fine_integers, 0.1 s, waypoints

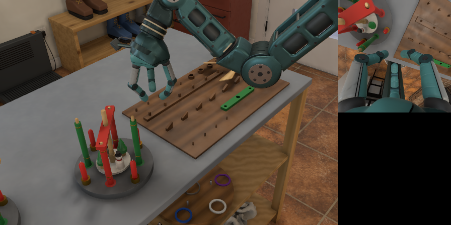R 381 361 193, 0 1 -100, 11 -99 -1, 34, tips 0 -25 153, 22 12 153, -22 12 153. Base. Camera -298 685 690, 70 -38 -60, -51 -86 -5
38128,36134,19306,-31304,-1792,-26,3350,0,-2545,15260,2150,1242,15255,-2154,1243,15263,0,0,0

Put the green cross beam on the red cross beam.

38967,27946,16782,-31334,2823,-21,3341,0,-2550,15257,2168,1236,15250,-2150,1226,15257,58,0,-1
